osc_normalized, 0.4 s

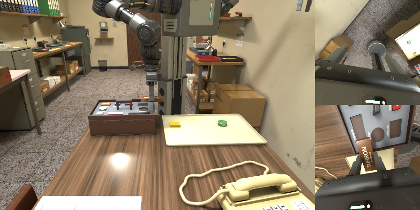R 324 -518 173, 0 0 -100, -83 56 0, 35. L 538 376 567, 0 0 -100, 0 -100 0, 110. Base. Camera 1045 -1031 489, -74 56 -37, 60 80 0

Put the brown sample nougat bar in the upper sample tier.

[-0.111, -0.272, 0.015, 0.000, 0.000, 0.000, 0.51, 0.000, 0.000, 0.000, 0.000, 0.000, 0.000, -1.00, 0.000, 0.000, 0.000]
